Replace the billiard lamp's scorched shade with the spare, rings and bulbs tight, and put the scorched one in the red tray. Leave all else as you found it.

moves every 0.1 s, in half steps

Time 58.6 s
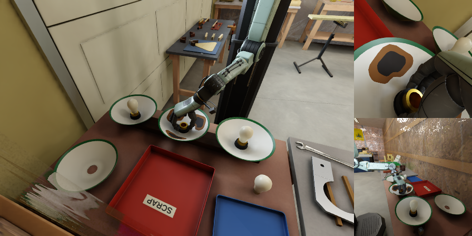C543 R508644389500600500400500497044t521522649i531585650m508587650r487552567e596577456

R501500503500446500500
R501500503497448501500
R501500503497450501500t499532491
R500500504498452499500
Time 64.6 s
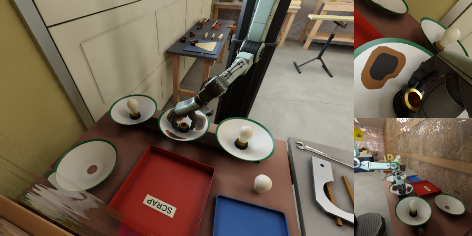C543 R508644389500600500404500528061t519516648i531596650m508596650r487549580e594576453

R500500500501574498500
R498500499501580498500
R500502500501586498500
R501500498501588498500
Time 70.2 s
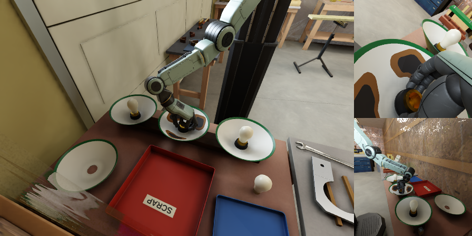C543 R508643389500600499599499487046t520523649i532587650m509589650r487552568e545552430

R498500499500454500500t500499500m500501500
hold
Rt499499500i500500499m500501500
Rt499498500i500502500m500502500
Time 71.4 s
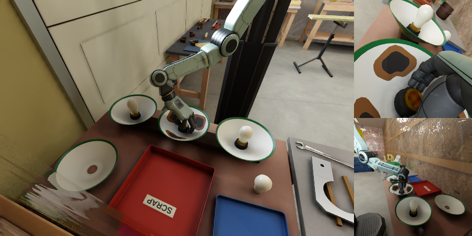C543 R508643389501600500573500432061t519516649i531596650m508597650r487548579e554562440

R500502500499588502500
R502500501500592500500
R503500499500588500500
R502500501499584502500
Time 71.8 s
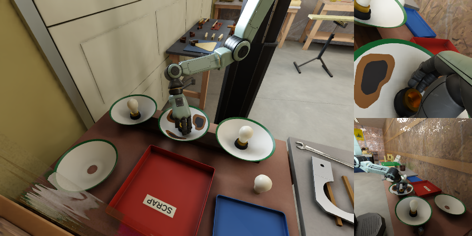C543 R508643389501600501515500401061t519516649i531596650m508597650r487548580e574572451

R500500500499578502500
R500500500499572502500
R500500500501568503500
R500502500501562503500
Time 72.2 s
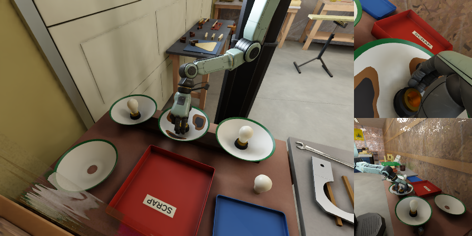C543 R508643389501600500461501408061t519516649i531596650m508597650r487548580e590576457

R500500500499556502500
R500500500499552502500
R501500498501550503500
R501500498502548501500
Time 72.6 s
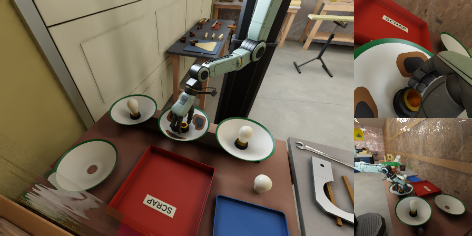C543 R508643389501600500428500430061t519516649i531596650m508597650r487548580e598577461

R500500500500548500500
R500502500500548500500
R501500498502546501500
R501500498502546501500
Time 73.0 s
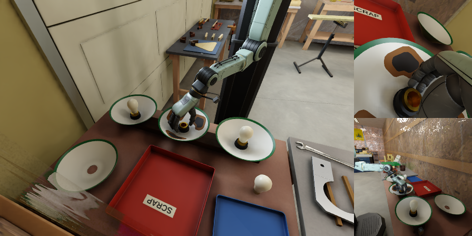C543 R508643389500600500408500461061t519516649i531596650m508597650r487548580e600577461

R498500499500548500500
R498500499500552500500
R501500498500554500500
R501500498500558500500
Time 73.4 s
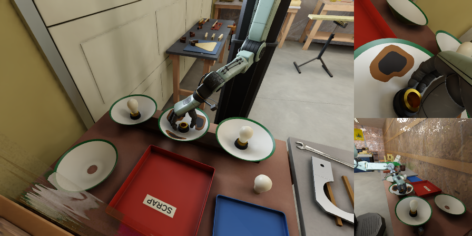C543 R508643389500600499400500500061t519516649i531596650m508597650r487548580e597577458

R500500500500564500500
R500500500501570498500
R501500498501574498500
R499500497501580498500
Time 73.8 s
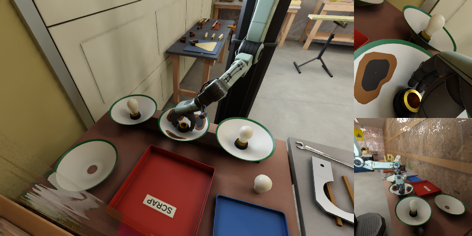C543 R508643389500600499415500553061t519516649i531596650m508597650r487548580e590575447

R500502500502586497500
R500500500502588497500
R501500498501588498500
R500500500501588498500
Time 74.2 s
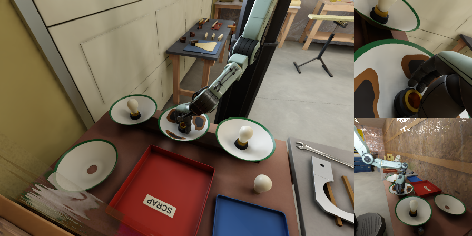C543 R508644389499600499466500594061t519516649i531596650m508597650r487548580e577568430

R500500500500588496500
R500498500500586496500
R500498500500584496500t500501500i500499500m500499500
R500500500499578497500t500504500i500496500m500495500
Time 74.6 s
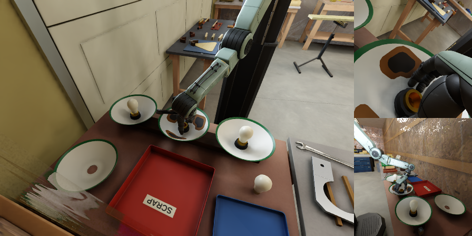C543 R508644389499600500530500596060t519517649i531596650m508596650r487548580e560555417

R500498500499572497500t500505500i500495500m500495500
R502498501499548497500t500505500i500495500m500494500
R502498501498520496500t500504500i500495500m500494500
Rt500504500i500495500m500494500
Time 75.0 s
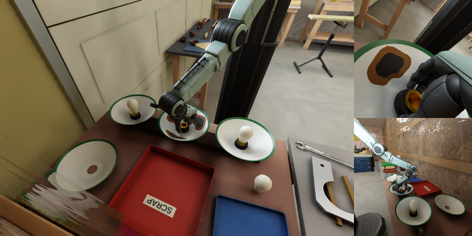C543 R508643389500600500556500583049t520521649i531589650m508589650r487548580e550546413

Rt500499500i500495500m500499500
R500500500500498500500i500495500
R498500499500480500500t500508499i499497499m500495498
R499500497500452500500t501520497i499493499m500490497r500500497
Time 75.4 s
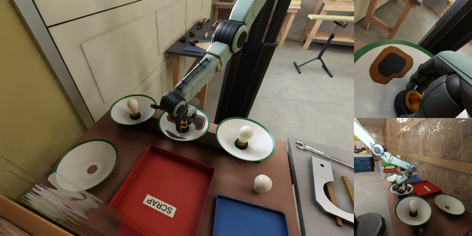C543 R508643390501600500546500589047t520521649i531587650m508589650r487548579e551548414

R501500498500430500500t502529494i498487497m500485496r500500496
R501500498499420502500t502528493i499486496m500484495
R503500499499416502500t501528493i499484496m500483495r500500497
R502500501499414502500r500500497
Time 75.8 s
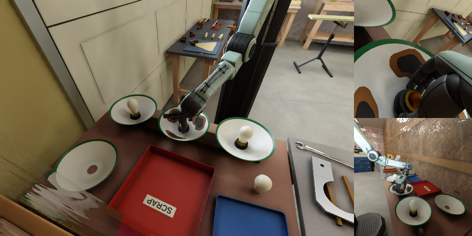C543 R508643389501600500486500599044t521523649i531586650m508588650r487548575e567561422

R500500500499412502500i498485497r500500497
R502500501499410502500r500501497
R502500501499412502500r500501497
R502500501499414502500
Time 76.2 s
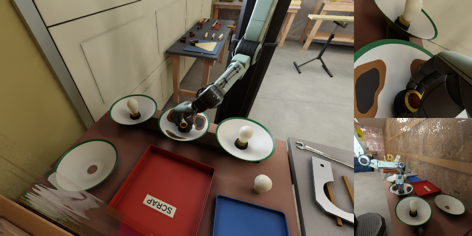C543 R508643389501600500427501569044t521523649i531585650m509587650r487549571e583572437

R502500501499416502500t500529493m499485495r500501497
R502500501499420502500
R502500501499424502500
R502500504499430502500r500502499
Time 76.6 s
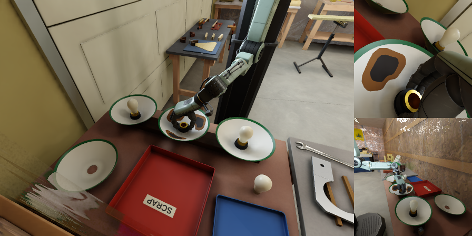C543 R508643389500600501401500516044t521523649i531586650m508587650r487550568e593576452

R502500504497434501500
R501500503498440499500
R501500503499446502500
R501500503499448502500
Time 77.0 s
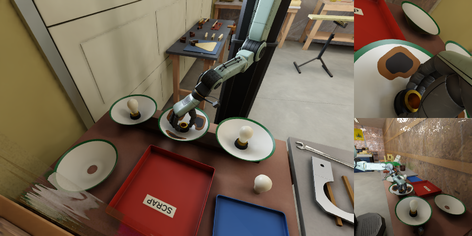C543 R508643389500600500404500471044t521523649i531586650m508587650r487552568e598577460

R500500504498450499500
R500500504498452499500
R500500504498454499500
R500500504498454499500
